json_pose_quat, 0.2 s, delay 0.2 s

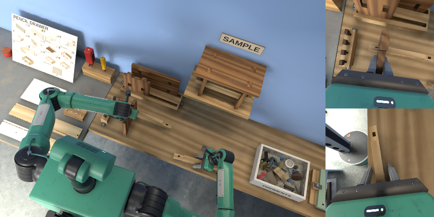R 432 -415 23, -3 55 -83, 100 4 -1, 45. L 542 9 135, 43 -3 -90, -6 -100 0, 18. Base. Camera -134 -253 1541, 48 6 -88, 29 -95 9
{"right": {"position": [0.432, -0.415, 0.023], "rotation": [0.212, -0.664, -0.691, -0.194], "gripper": 0.045}, "left": {"position": [0.542, 0.009, 0.135], "rotation": [0.007, 0.975, -0.030, 0.219], "gripper": 0.018}, "base": [0.000, 0.000, 0.000]}

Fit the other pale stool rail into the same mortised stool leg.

{"right": {"rotation": [0.212, -0.664, -0.690, -0.193], "gripper": 0.008}, "left": {"position": [0.542, 0.009, 0.132], "rotation": [0.009, 0.976, -0.030, 0.217], "gripper": 0.000}}
